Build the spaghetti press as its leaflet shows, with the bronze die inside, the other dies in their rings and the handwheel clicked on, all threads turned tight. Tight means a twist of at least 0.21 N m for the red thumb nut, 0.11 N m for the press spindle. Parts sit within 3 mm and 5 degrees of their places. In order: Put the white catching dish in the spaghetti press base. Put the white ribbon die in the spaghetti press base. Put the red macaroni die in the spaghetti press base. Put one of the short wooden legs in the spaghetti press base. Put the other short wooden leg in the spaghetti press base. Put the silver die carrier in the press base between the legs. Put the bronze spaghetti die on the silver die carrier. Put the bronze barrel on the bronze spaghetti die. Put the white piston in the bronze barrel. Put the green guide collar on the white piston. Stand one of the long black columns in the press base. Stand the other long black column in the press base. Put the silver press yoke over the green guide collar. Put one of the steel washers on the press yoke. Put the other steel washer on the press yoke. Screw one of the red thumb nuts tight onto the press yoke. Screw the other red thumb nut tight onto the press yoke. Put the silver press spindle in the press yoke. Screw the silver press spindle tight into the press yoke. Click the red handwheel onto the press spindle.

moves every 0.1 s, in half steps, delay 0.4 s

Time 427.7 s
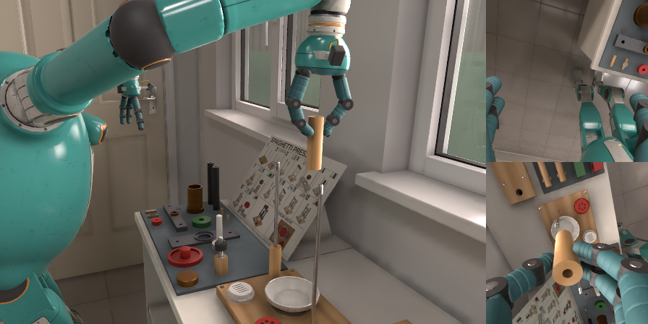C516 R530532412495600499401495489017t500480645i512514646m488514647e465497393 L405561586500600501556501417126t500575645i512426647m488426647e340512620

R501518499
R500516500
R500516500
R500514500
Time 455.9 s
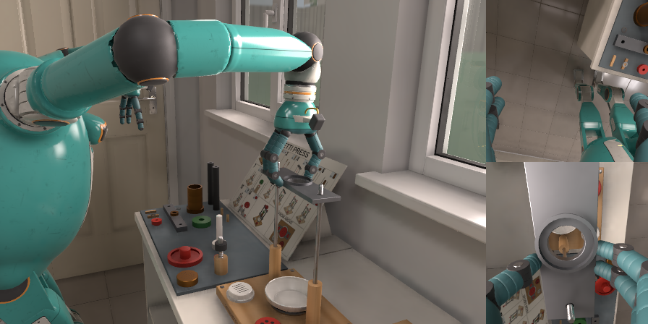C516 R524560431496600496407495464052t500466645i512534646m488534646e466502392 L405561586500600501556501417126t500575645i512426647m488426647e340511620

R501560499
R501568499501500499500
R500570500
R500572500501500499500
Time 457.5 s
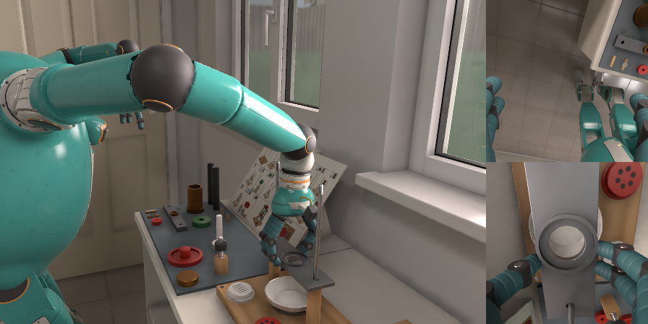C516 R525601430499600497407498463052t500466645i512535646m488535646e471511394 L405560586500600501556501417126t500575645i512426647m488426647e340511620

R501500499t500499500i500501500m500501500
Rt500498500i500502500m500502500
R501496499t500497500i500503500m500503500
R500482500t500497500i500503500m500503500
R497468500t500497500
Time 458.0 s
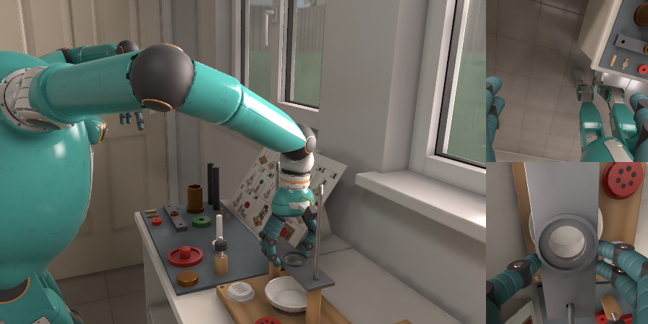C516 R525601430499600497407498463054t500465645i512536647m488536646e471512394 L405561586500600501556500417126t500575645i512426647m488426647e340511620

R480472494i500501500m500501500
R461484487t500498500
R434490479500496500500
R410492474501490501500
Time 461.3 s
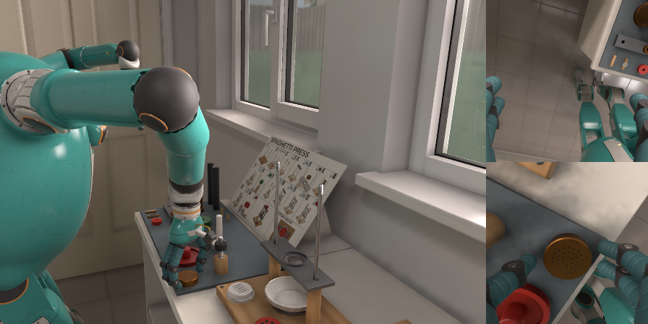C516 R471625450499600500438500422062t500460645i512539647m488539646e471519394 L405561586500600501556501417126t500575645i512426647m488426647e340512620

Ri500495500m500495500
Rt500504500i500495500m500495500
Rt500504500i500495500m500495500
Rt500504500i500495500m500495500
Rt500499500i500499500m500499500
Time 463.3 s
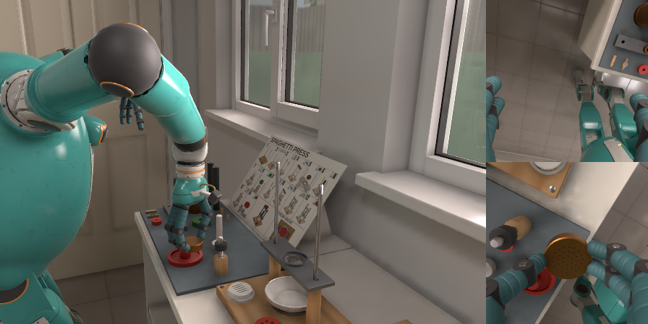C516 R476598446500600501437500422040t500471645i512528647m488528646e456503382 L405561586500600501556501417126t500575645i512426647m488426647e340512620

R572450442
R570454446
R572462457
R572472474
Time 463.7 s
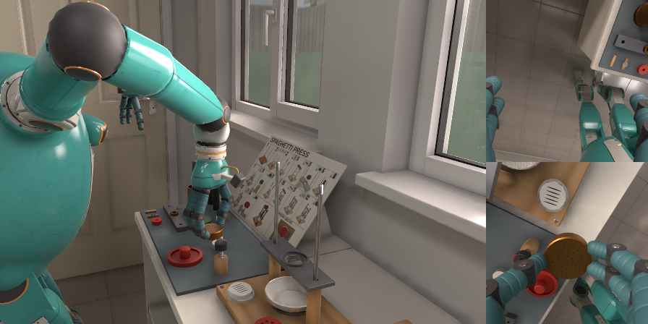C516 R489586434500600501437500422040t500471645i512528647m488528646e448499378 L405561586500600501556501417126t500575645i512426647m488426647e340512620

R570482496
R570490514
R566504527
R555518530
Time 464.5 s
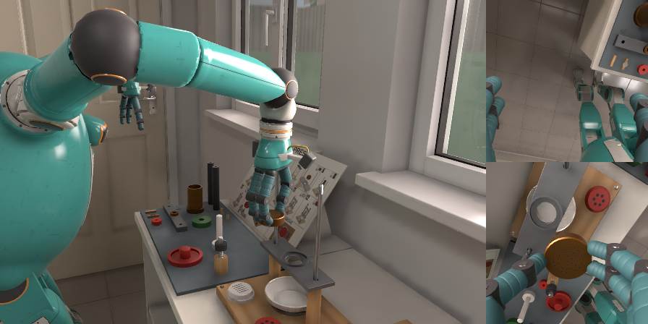C516 R519577427499600501438500422040t500471645i512528647m488528646e460503385 L405561586500600501556501417126t500575645i512426647m488426647e340512620

R490532507
hold
hold
hold
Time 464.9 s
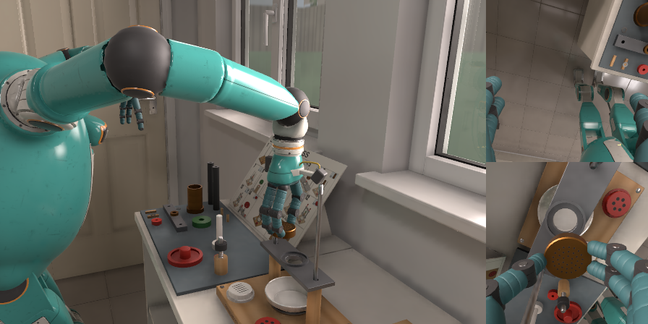C516 R521588431500600500437500422040t500471645i512528647m488528646e465506389 L406560586500600501556501417126t500575645i512426647m488426647e340511620

R500498500
R503500497
R517500489
R530502480
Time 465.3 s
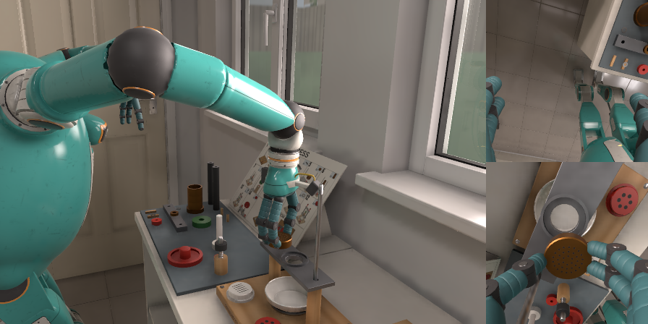C516 R520590431500600500438500422040t500471645i512528647m488528646e465506389 L405561586500600501556501417126t500575645i512426647m488426647e340511620

R533508477
R526514481
R516514491
R506512497500500500500
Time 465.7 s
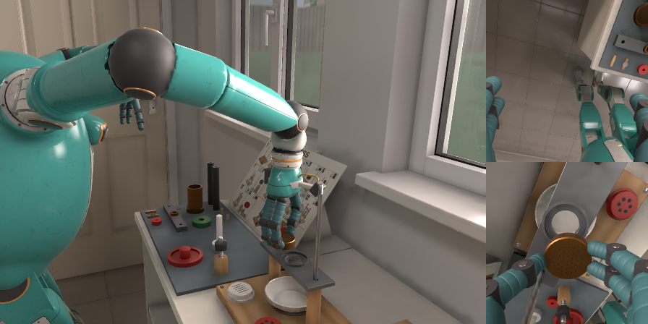C516 R523590429500600500438500422040t500471645i512528647m488528646e466507390 L405561586500600501556501417126t500575645i512426647m488426647e340511620

R500512500
R500512500
R499512501
R497512500
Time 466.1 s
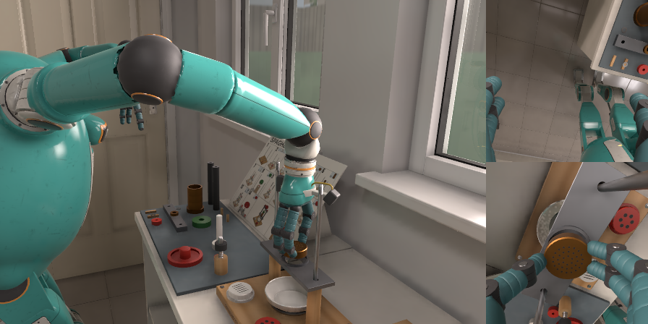C516 R527594426500600500438500422040t500471645i512528647m488528646e468509391 L405561586500600501556501417126t500575645i512426647m488426647e340511620

R497508500
hold
hold
Rt500507499i500495499m500495499
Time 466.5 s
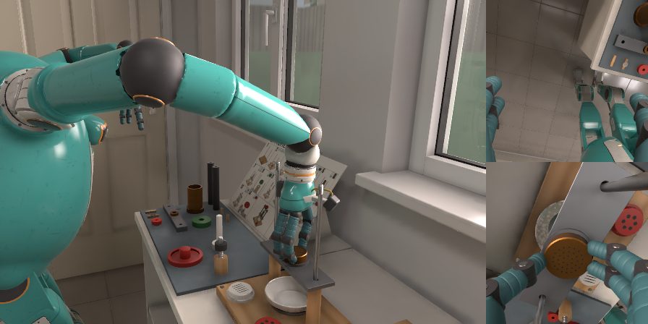C516 R527597426500600500437500422040t500471645i512528647m488528646e468510392 L405561586500600501556501417126t500575645i512426647m488426647e340511620

Rt500500501i500500501m500499500
R500500500t500499500i500502500m500502500
R500496500t500498499i500503500m500503500
R500478500t500497499i500504500m500504500
R500456503t500492500i500508500m500508500
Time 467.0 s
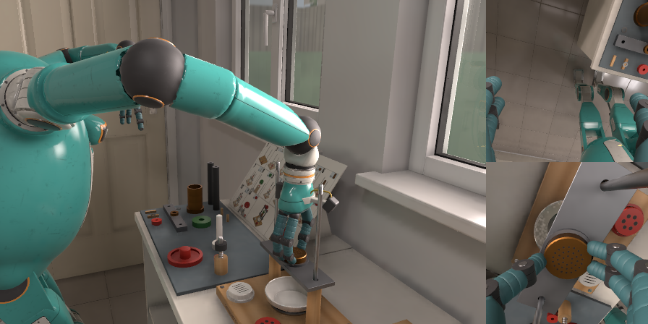C516 R527597426500600500437500422042t500469646i512528647m488528647e468510392 L405561586500600501556501417126t500575645i512426647m488426647e340511620

R497432508t500491500i500509500m500509500
R494420517
R488422531t500497500
R481432545499500501500
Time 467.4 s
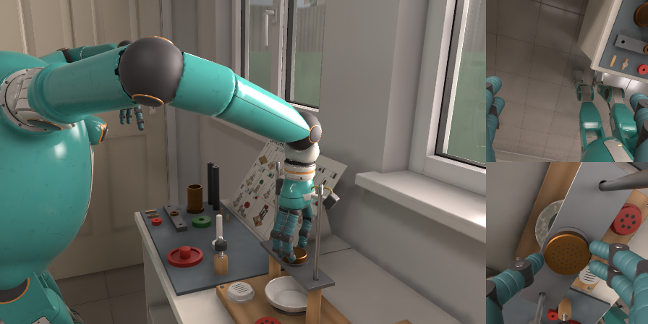C516 R527592426500600500437500422050t500465645i512533647m488533647e467508391 L405561586500600501556501417126t500575645i512426647m488426647e340511620

R472448558
R465466568
R453482576
R446496583500498500500
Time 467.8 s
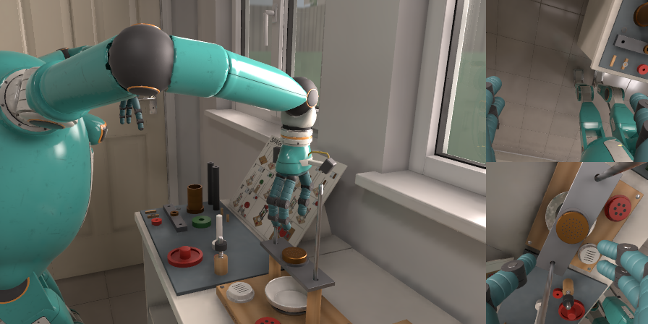C516 R524576433500600500437500422063t500459645i512539647m488539647e465505390 L405561586500600501556501417126t500575645i512426647m488426647e340511620

R442508584500496500500e522498526
R440514585500494500500
R439514587500490500500
R439512587501488501500
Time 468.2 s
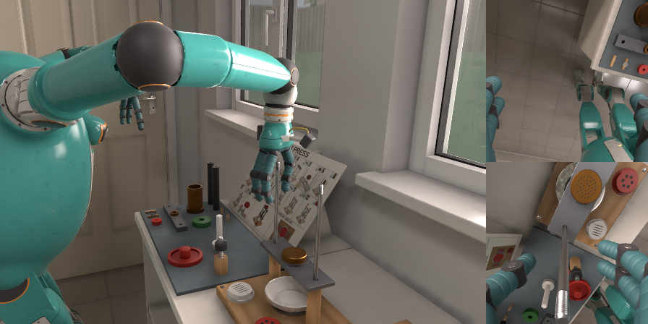C516 R513572451500600500438500421064t500459645i512539647m488539647e468505393 L405561586500600501556501417126t500575645i512426647m488426647e340511620

R443510588501488501500
R443506591500488500500
R446504591500488500500e534502569
R448502591501488499500
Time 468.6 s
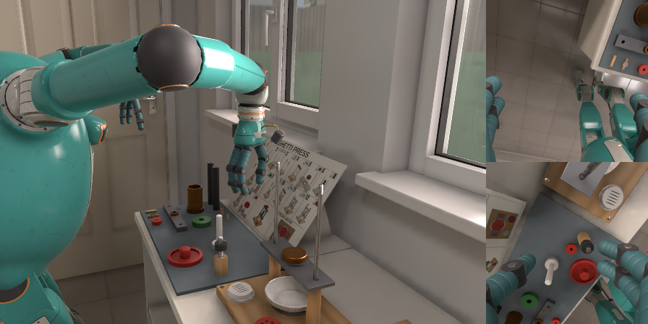C516 R501575471500600500444500417064t500459645i512539647m488539647e474505401 L405561586500600501556501417126t500575645i512426647m488426647e340511620

R450506596503488500500
R452512596501486501500
R455518596500486500500
R459522598500488500500
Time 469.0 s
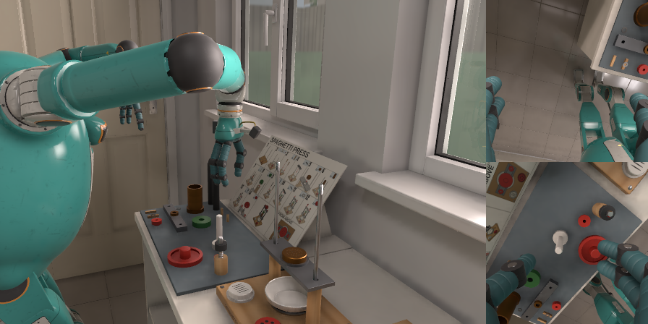C516 R489576491500600500452500412064t500459645i512539647m488539647e481507416 L405561586500600501556501417126t500575645i512426647m488426647e340512620

R462526598501488499500e510516602
R464528596501488499500e503516601
R467532596501488499500e496522599
R469534596503488500500e488526599
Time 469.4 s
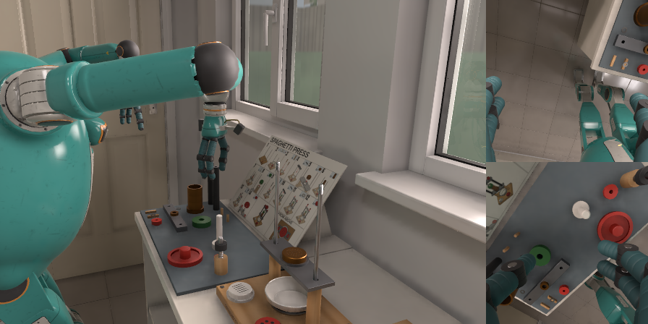C516 R481579509500600499459499409064t500459645i512539647m488539647e487511437 L405561586500600501556501417126t500575645i512426647m488426647e340512620

R469538596501490501500
R470538594500492500500
R470538594
R473534588501498499500
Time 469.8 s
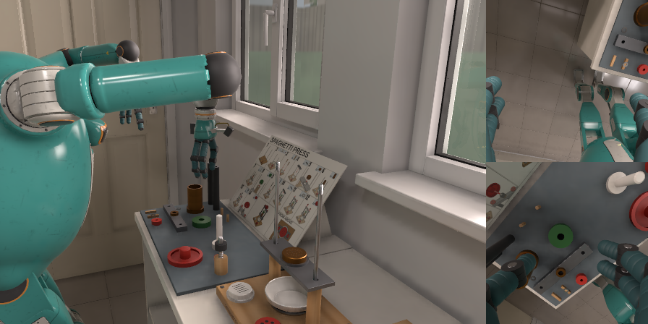C516 R474586531500600500468500405064t500459645i512539647m488539647e486515459 L405561586500600501556501417126t500575645i512426647m488426647e340512620

R480528570
R487520548
R493510525
hold
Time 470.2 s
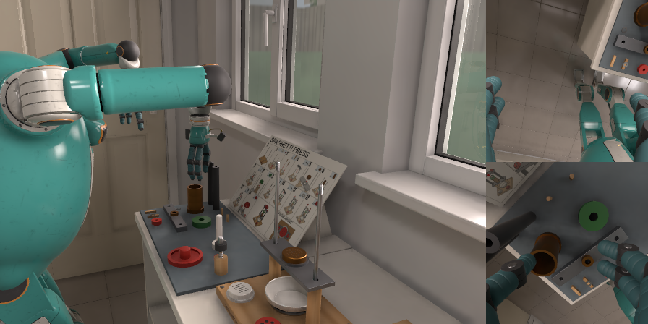C516 R468594550500600499471499404064t500459645i512539647m488539647e479522479 L405561586500600501556501417126t500575645i512426647m488426647e340512620

R500500500
hold
R497502500
R490514504
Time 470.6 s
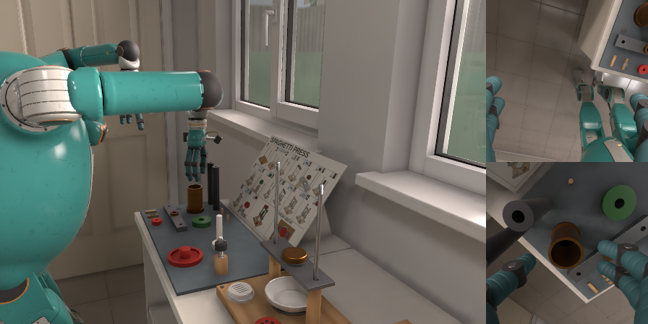C516 R467597557500600500471500404064t500459645i512539647m488539647e476524486 L405561586500600501556501417126t500575645i512426647m488426647e340512620

R483530508501498501500
R484544506
R490550504
R496546501
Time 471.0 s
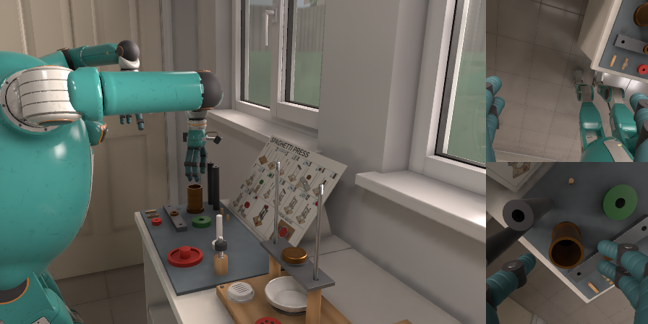C516 R466598557500600500471500404064t500459645i512539647m488539647e475525486 L405561586500600501556501417126t500575645i512426647m488426647e340512620

R499536501
R499522501
hold
hold
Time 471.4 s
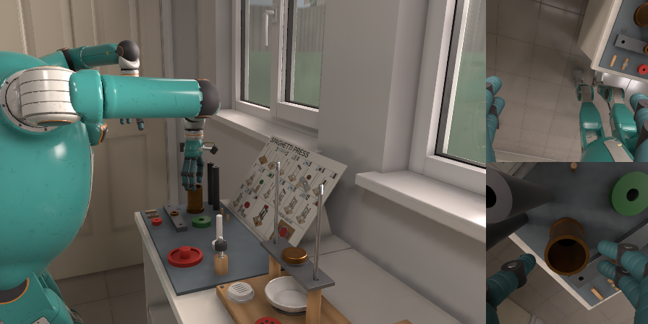C516 R464608558500600500472500404064t500459645i512539647m488539647e474531488 L405561586500600501556501417126t500575645i512426647m488426647e340512620

hold
Rt500505500i500495500m500495500
hold
Rt500505500i500495500m500495500
Rt500505500i500495500m500495500
Rt500505500i500495500m500495500
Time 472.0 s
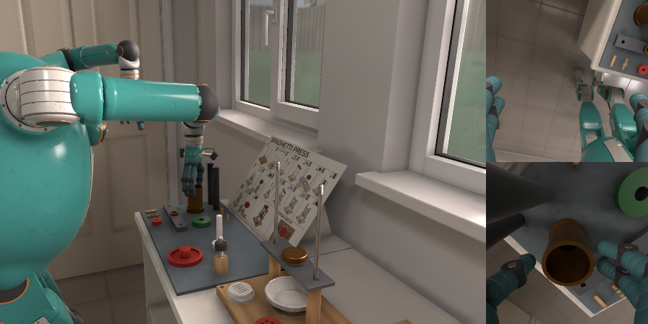C516 R463610559500600500472500404062t500460645i512539647m488539647e474532488 L405561586500600501556501417126t500575645i512426647m488426647e340512620

Rt500505500i500495500m500495500
Rt500505500i500494500m500495500
Rt500505500i500494500m500495500
Rt500503499i500497499m500497499
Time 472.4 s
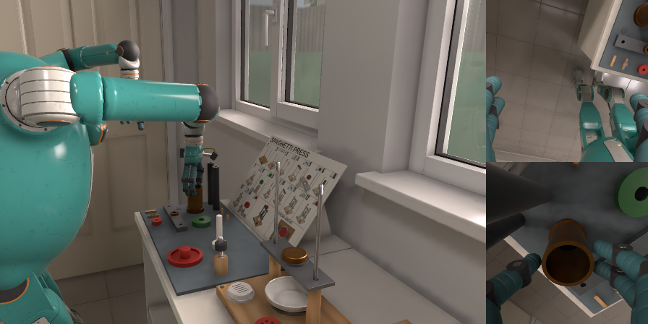C516 R464610559500600500472500404049t500466645i512532647m488533647e474532488 L405561586500600501556501417126t500575645i512426647m488426647e340512620

Rt500512497i500491498m500492498
R500500500t500520494i500485496m500486496
Rt500522493i500483495m500484496
R500488497t500522493i500482495m500482496
R500466494t500522493i500482495
R504444480
R505432455m500483495
R508434430
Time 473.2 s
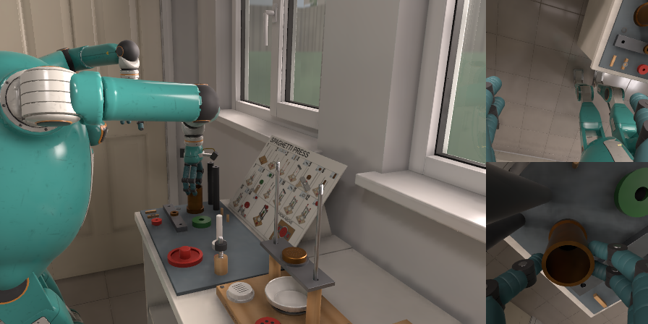C516 R464610558500600500472500404041t500470645i512529647m488529646e474532488 L405561586500600501556501417126t500575645i512426647m488426647e340512620

R510442414
R514454403499502501500
R518462399499504501500
R521466396e524466399
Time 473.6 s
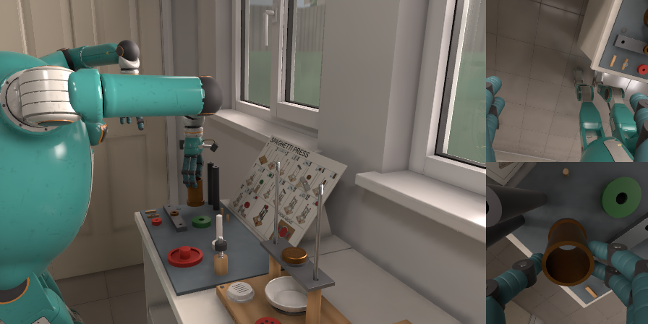C516 R464597550500600501472501404041t500470645i512529647m488528647e480524479 L405561586500600501556500417126t500575645i512426647m488426647e340512620

R522470395499502501500e517468397
R525474395499504501500e508474394
R527476396e500478391
R527476396499502499500e491476391
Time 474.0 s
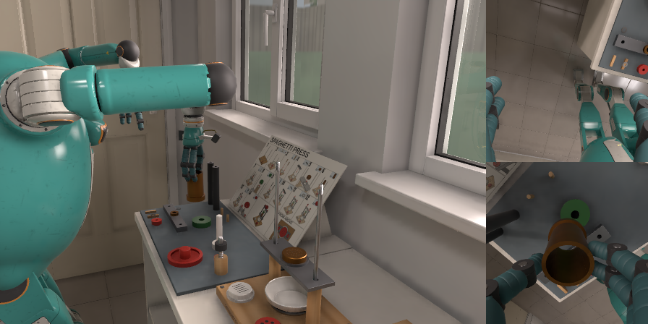C516 R467589531500600501470501405041t500470645i512529647m488528647e486517458 L405561586500600501556500417126t500575645i512426647m488426647e340512620

R527480396499502499500e483476393
R527480396499504501500
R528480398499504501500
R528480398499504501500
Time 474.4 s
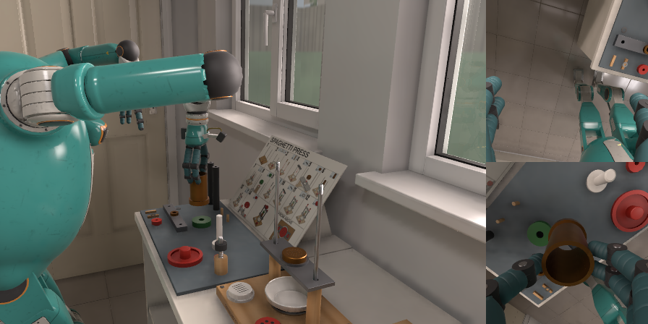C516 R472584509500600501468501405041t500470645i512529647m488528647e486511434 L405561586500600501556500417126t500575645i512426647m488426647e340512620

R529480396
R529482399499502501500
R534482401497504500500
R538484400499504499500
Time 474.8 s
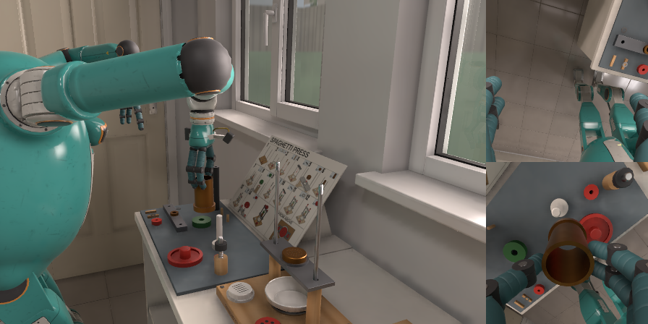C516 R478580486500600501466501406041t500470645i512529647m488528647e479507410 L405561586500600501556500417126t500575645i512426647m488426647e340512620

R539484401500504500500
R543486403
R549488403500502500500
R553492407499504499500
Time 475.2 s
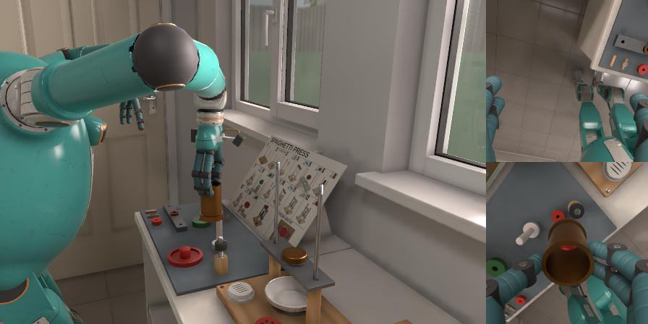C516 R486576461500600500464501407041t500470645i512529647m488528647e466503391 L405561586500600501556500417126t500575645i512426647m488426647e340512620

R557494409
R560494417499502501500
R562496429499502501500
R562496446
